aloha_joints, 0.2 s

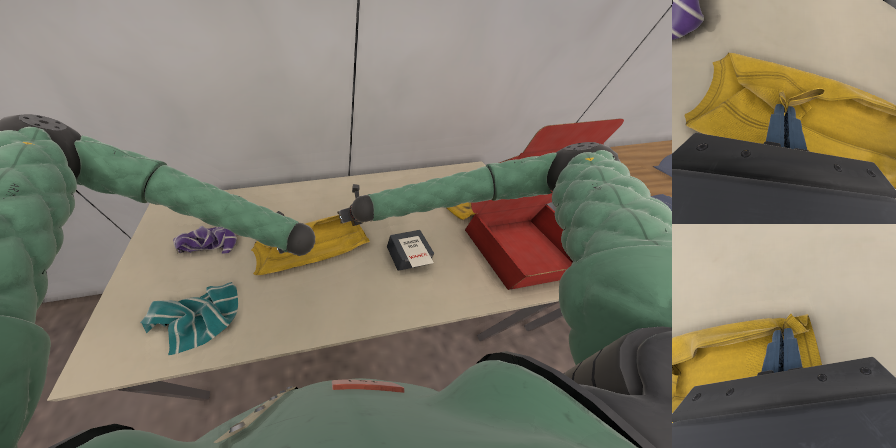R joints 79 46 -112 115 26 -55 83, 750 -153 44, 61 14 -78, 22 -98 0, 3. L joints 92 26 -127 124 36 -85 133, 637 72 73, 59 21 -78, 33 -94 0, 3. Torso joints 760. Base. Head -9 49. Camera 142 -15 715, 65 -10 -76, -15 -99 0
[1.598, 0.455, -2.211, 2.170, 0.636, -1.481, 2.321, 0.03, 1.384, 0.806, -1.954, 2.007, 0.462, -0.957, 1.456, 0.03, 0.760, 0.000, 0.000, 0.000, -0.152, 0.849]

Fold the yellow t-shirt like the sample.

[1.528, 0.425, -2.212, 2.164, 0.518, -1.617, 2.379, 0.03, 1.297, 0.832, -1.907, 2.026, 0.254, -0.966, 1.532, 0.03, 0.759, 0.000, 0.000, 0.000, -0.151, 0.849]
